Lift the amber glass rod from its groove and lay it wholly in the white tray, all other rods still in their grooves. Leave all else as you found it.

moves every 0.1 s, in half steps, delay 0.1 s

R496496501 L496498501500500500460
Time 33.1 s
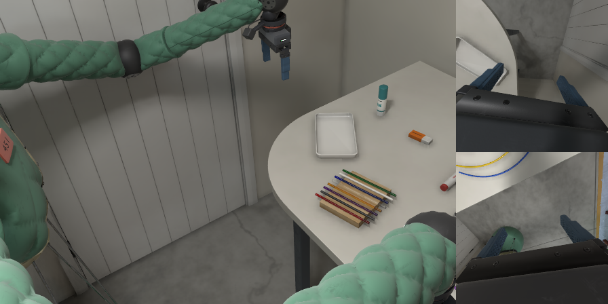C540 R550684349500600500536500407110e461577273 L514684558500600500464500593110e400677585

L500498488500492500460e513496494
L505500469500480500460e519488495
R498496500 L513500443500464498460e528476495
L517502420500450498460e536464496
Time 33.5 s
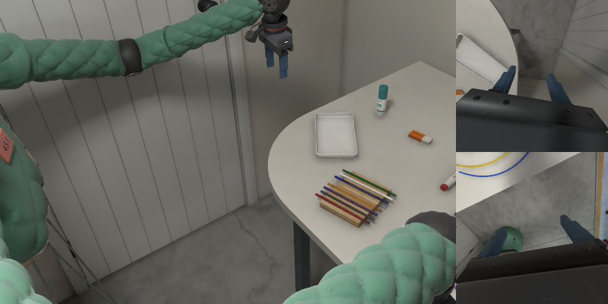C540 R550684349500600500536500407110e461577273 L515684553500600500455500589054e401676585

L520504403500440500460e545456492
L521504395498436500476e553452487
L523504393498434500500e556448484
L521504397498434498500e556446483
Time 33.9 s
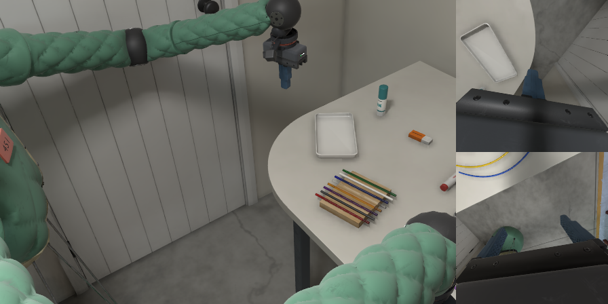C540 R550684349500600500536500407110e461577273 L520686534500600500422499563000e408668585

L521504395500432498500e561442478
R496494501 L521502397500434498500e563452467
L521504397498434500500e566462457
L521506397498434500500e562488445
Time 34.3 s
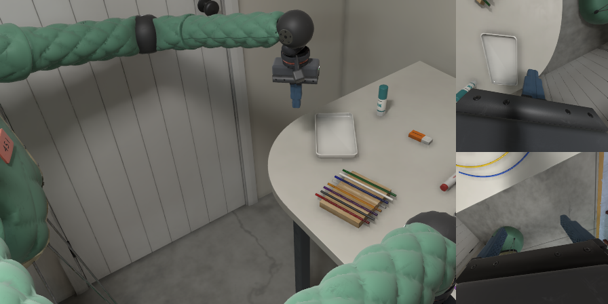C540 R550684349500600500536500407110e461577273 L525688509500600501401500514000e422655579

L522512401498434498500e558514434
L518524404498434498500
L518536412500434500500
L516550416500434500500
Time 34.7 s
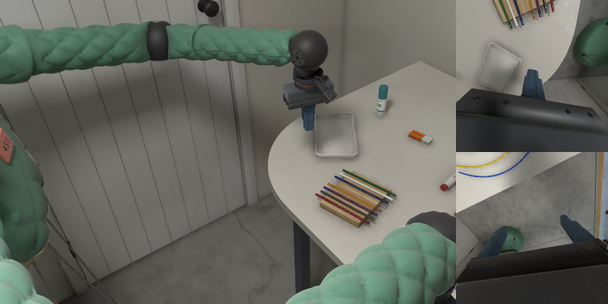C540 R550684349500600500536500407110e461577273 L529691492500600500404500474000e429657570

L514558427500438498500
L512554439500448498500e520572424
L508540454500462498500e508596414
L503526469500476500500e497608407
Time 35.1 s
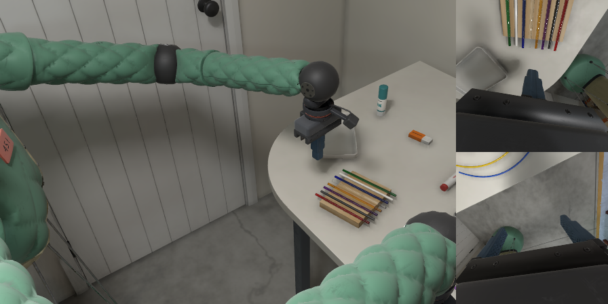C540 R550684349500600500536500407110e461577273 L533704476500600500424500436000e434674552

L500516486500484500500e493584424
L499508494e498546452
L498500500502496498500e504514477
hold
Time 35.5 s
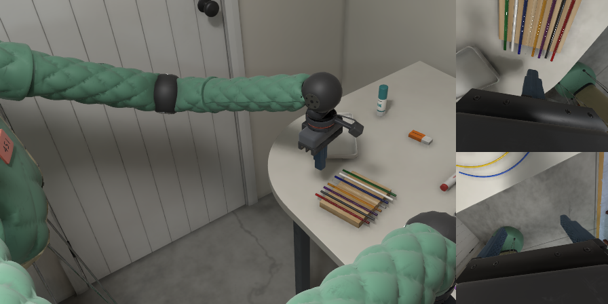C540 R550684349500600500536500407110e461577273 L533706474500600499429499430000e433685543

hold
hold
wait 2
L496494503
hold
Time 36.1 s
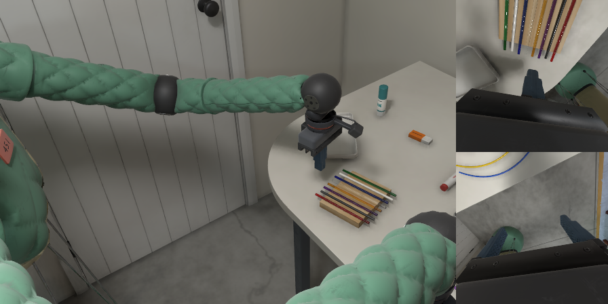C540 R550684349500600500536500407110e461577273 L533706474500600500429500429000e433686543

hold
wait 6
L502514500
L506534501
L508550501
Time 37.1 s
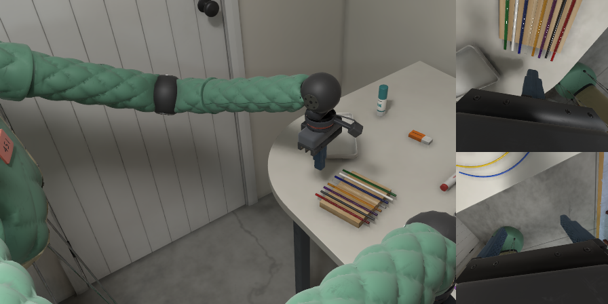C540 R550684349500600500536500407110e461577273 L533707474500600500429500429000e432686543

L506548501
L504540497
L503524495
L510510488
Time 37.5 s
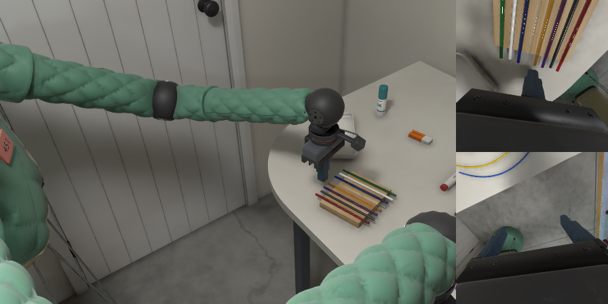C540 R550684349500600500536500407110e461577273 L535718474500600500429500429000e431690540

L515502483
L517496481
L514496486
L507490493
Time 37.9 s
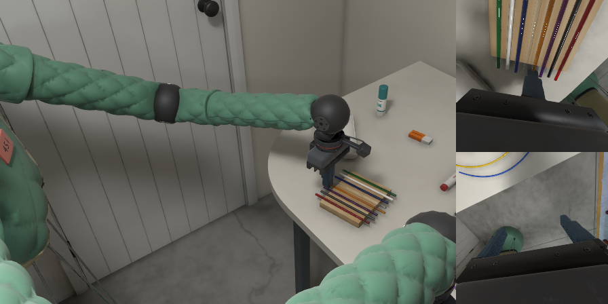C540 R550684349500600500536500407110e461577273 L539719470500600500429500429000e434689536

L500482498
L502468498e519480491
L509462490
L527464469
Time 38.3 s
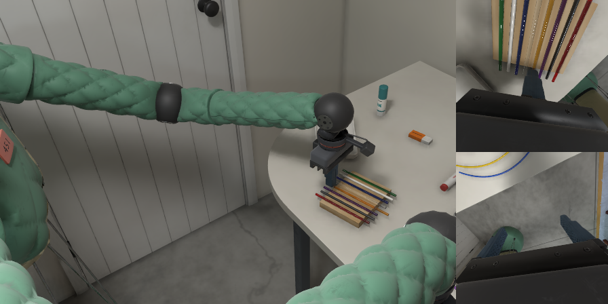C540 R550684349500600500536500407110e461577273 L540715469500600500429500429000e436686536

L548474447500500500527
L565482430
L575490425500500500500e565448402
R496496501 L578496422e565442392
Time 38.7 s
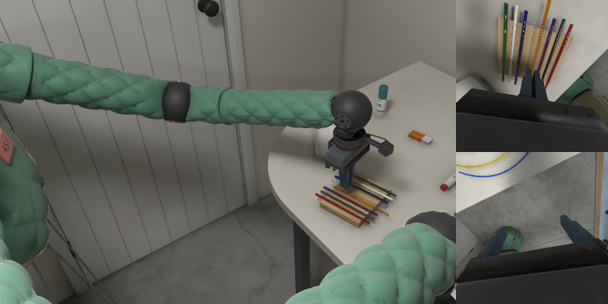C540 R550684349500600500536500407110e461577273 L549711460500600500429500429015e443682526

L575496427e558440389
L557498440
L539498457
R496494503 L521498478
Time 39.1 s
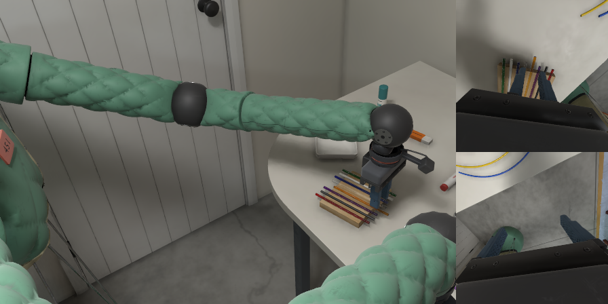C540 R550684349500600500536500407110e461577273 L564711445499600500429499429027e454671507

R496494503 L509498490
hold
L498496500
hold
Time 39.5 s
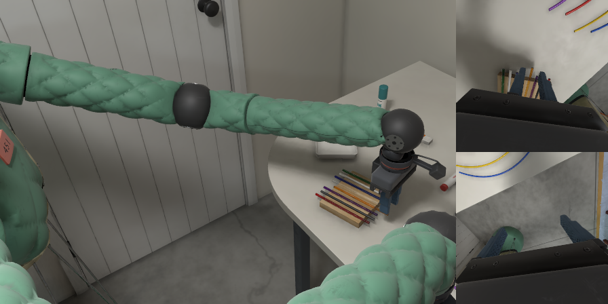C540 R550684349500600500536500407110e461577273 L567711442500600500429500430027e456669502

hold
L498508500
R496496501 L498522500
L496530501
L496526501
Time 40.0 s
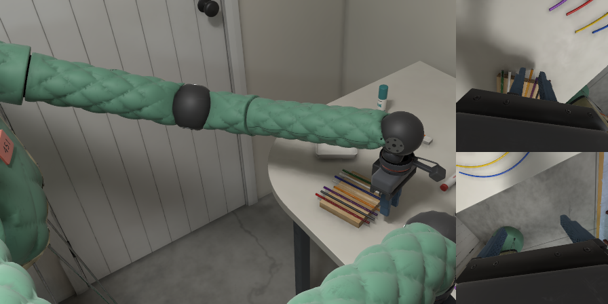C540 R550684349500600500536500407110e461577273 L567714441500600500429500429027e455671501

L496518501
L498506500
L498500502
hold
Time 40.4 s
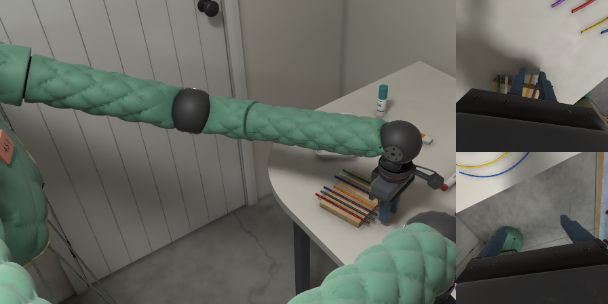C540 R550684349500600500536500407110e461577273 L567718441500600500429500429027e455672501

L496496503500500500473
L496496501
hold
hold
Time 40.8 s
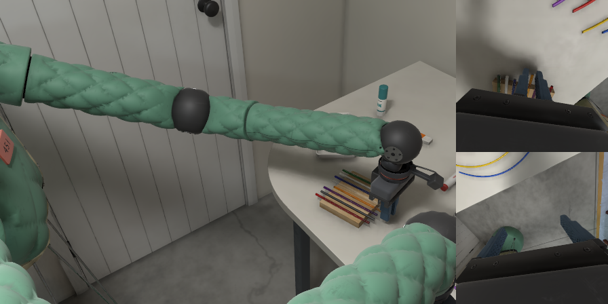C540 R550684349500600500536500407110e461577273 L567718441500600500429500429006e455672501

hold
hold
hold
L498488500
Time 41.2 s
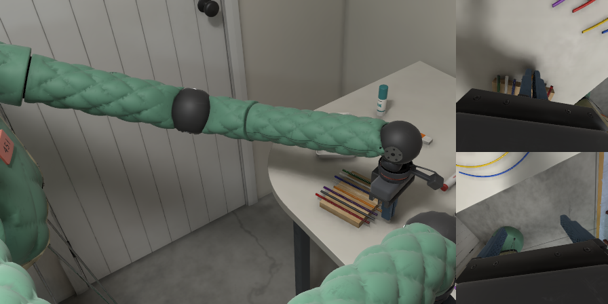C540 R550684349500600500536500407110e461577273 L567718441500600500429500429005e455672501

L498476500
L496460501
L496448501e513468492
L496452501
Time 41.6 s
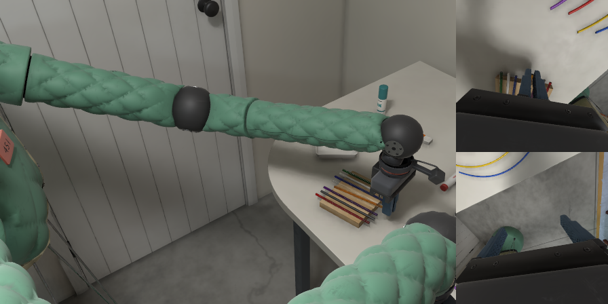C540 R550684349500600500536500407110e461577273 L567713441500600500429500429006e455671501

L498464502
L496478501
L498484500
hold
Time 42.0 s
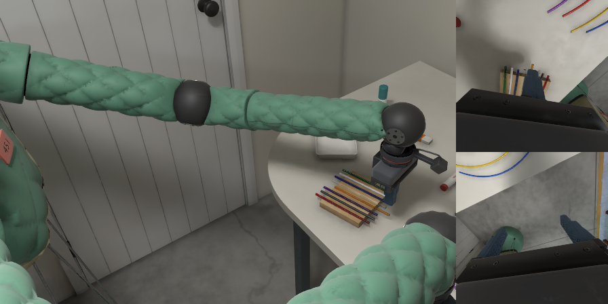C540 R550684349500600500536500407110e461577273 L567707442500600500429500429000e456667503

hold
L496496501500500500527
hold
hold
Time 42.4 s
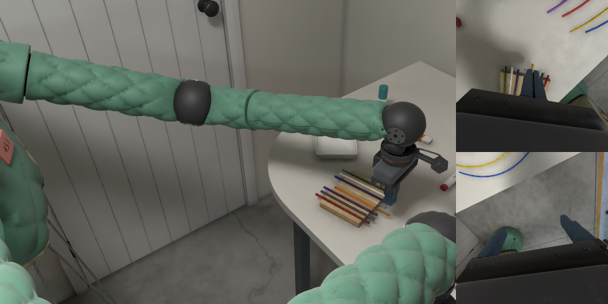C540 R550684349500600500536500407110e461577273 L567707442500600500429500429023e457667502

hold
hold
L496508501
L496528501
L494544501500500498500
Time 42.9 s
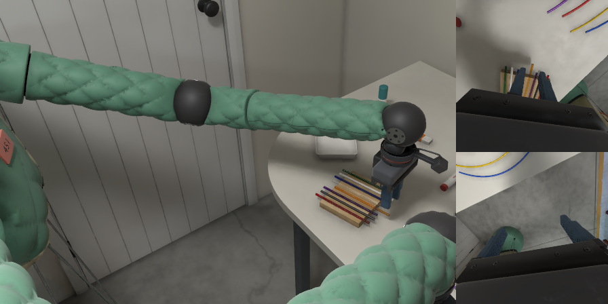C540 R550684349500600500536500407110e461577273 L567707442500600500429500429027e456667502

L496546503
L496536503
L496522501
L496508501
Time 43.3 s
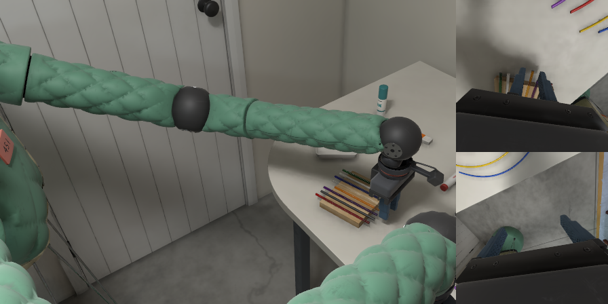C540 R550684349500600500536500407110e461577273 L567717442500600500429500429027e455672501

hold
hold
L498494500500500500473
hold
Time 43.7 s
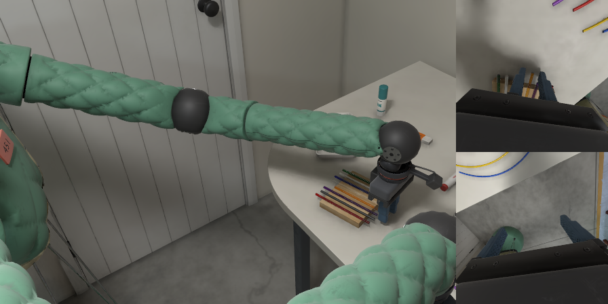C540 R550684349500600500536500407110e461577273 L567718442500600500429500429027e454672501

hold
hold
hold
hold
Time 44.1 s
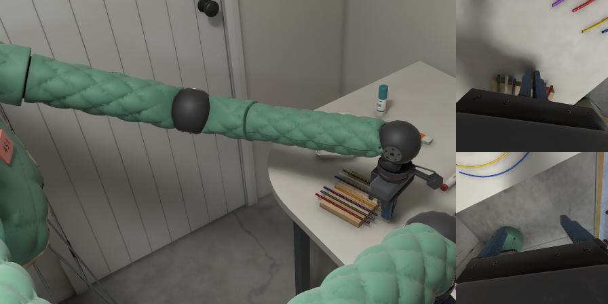C540 R550684349500600500536500407110e461577273 L567718442500600500429500429005e454672501

hold
L496488501
L496476501
L496458501
L498448500e516466489
L498452500
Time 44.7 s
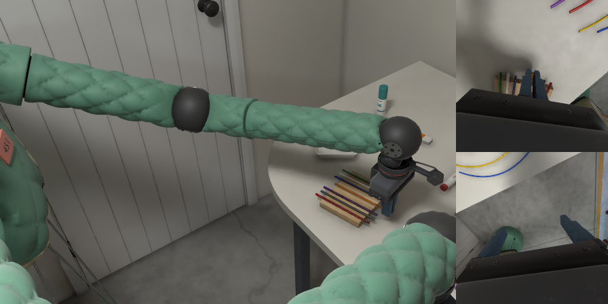C540 R550684349500600500536500407110e461577273 L567713442500600500429500429005e455670502

L496464501
L496478501
hold
L498494500
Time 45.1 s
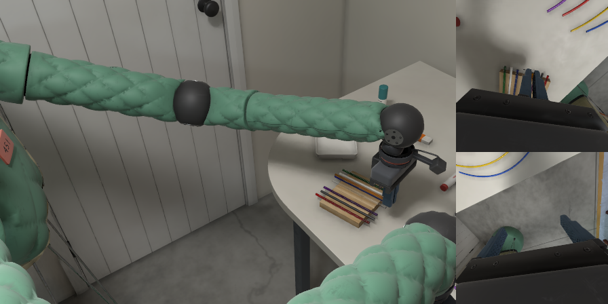C540 R550684349500600500536500407110e461577273 L567707442500600500429500429005e456668503

hold
hold
L495496505
L491496520500508500500
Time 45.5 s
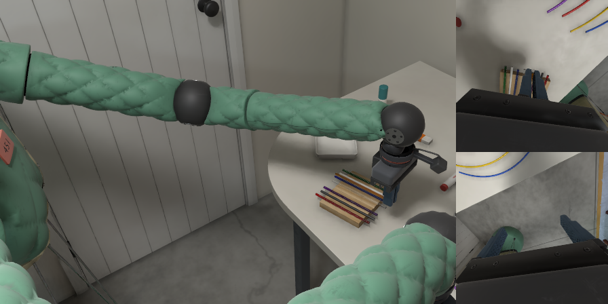C540 R550684349500600500536500407110e461577273 L567707441500600500429500429005e456668503

L486498539500516500500
L480502564498526500500
L473504582498532500500
L471504594500538500500e481506568
